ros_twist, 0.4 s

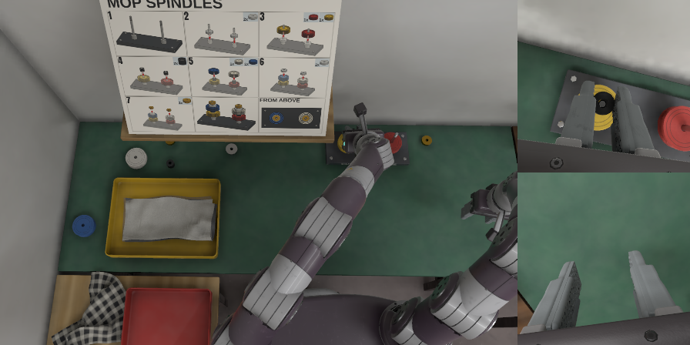R 318 -419 131, -1 0 -100, 26 96 0, 49. L 572 -144 125, 60 0 -80, -1 -100 -1, 21. Base. Camera 79 144 1287, 32 -2 -95, -8 -100 -1

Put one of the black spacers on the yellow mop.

right_twist: {linear: {x: 0.000, y: 0.000, z: 0.000}, angular: {x: 0.00, y: 0.00, z: 0.00}}
right_gripper: {position: 0.049}
left_twist: {linear: {x: -0.001, y: 0.000, z: -0.024}, angular: {x: 0.00, y: 0.00, z: 0.00}}
left_gripper: {position: 0.000}
cmd_vel: {linear: {x: 0.000, y: 0.000}, angular: {z: 0.000}}
